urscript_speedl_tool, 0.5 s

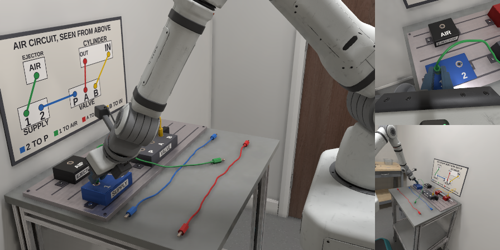R -211 425 747, -51 74 43, 64 -1 77, 14. Base. Camera 495, 0 37 93, 100 1 0

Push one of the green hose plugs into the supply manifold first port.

speedl(in_tool([-0.015, 0.000, 0.016, 0.00, 0.00, 0.00]), a=5)
rq_move(254)
set_base([0.000, 0.000, 0.000])
